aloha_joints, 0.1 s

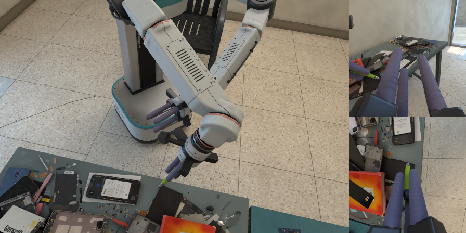R joints 111 11 20 47 -22 -94 -47, 773 -375 858, -10 -45 -89, -99 1 11, 13. L joints 86 3 67 74 70 -31 38, 615 -340 902, 9 -100 0, -100 -9 2, 38. Torso joints 637. Camera 988 -550 1513, -47 36 -80, 55 84 6
[1.508, 0.052, 1.164, 1.289, 1.218, -0.549, 0.657, 0.33, 1.946, 0.183, 0.340, 0.828, -0.389, -1.639, -0.822, 0.11, 0.637]

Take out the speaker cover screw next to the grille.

[1.508, 0.052, 1.164, 1.288, 1.218, -0.550, 0.658, 0.33, 1.950, 0.183, 0.334, 0.849, -0.401, -1.618, -0.814, 0.00, 0.637]
